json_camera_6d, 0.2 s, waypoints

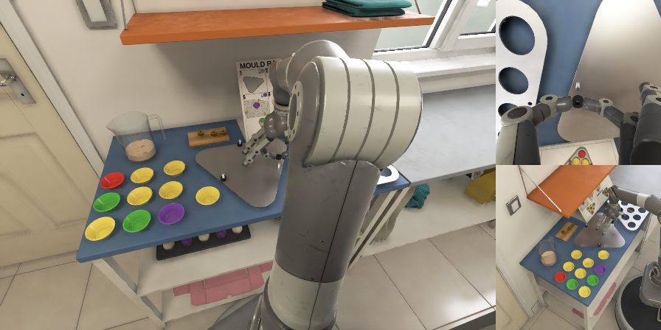R 103 -26 762, 0 74 67, -100 1 -1, 15, tips 0 -22 158, 30 111 168, 0 17 160, -30 111 167. Base. Head -31 42. Camera 1300, 0 -74 -67
{"arm": {"position": [0.103, -0.026, 0.762], "rotation": [0.018, 0.672, -0.740, -1.000, 0.012, -0.014], "gripper": 0.015, "thumb": [0.000, -0.022, 0.158], "index": [0.030, 0.111, 0.168], "middle": [0.000, 0.017, 0.160], "ring": [-0.030, 0.111, 0.167]}, "base": [0.000, 0.000, 0.000], "head": [-0.542, 0.737]}

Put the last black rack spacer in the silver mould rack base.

{"arm": {"position": [0.103, -0.015, 0.754], "rotation": [0.026, 0.672, -0.740, -1.000, 0.015, -0.021], "gripper": 0.001, "thumb": [0.000, -0.021, 0.157], "index": [0.030, 0.111, 0.168], "middle": [0.000, 0.015, 0.159], "ring": [-0.030, 0.111, 0.168]}, "base": [0.001, 0.000, 0.001], "head": [-0.525, 0.735]}
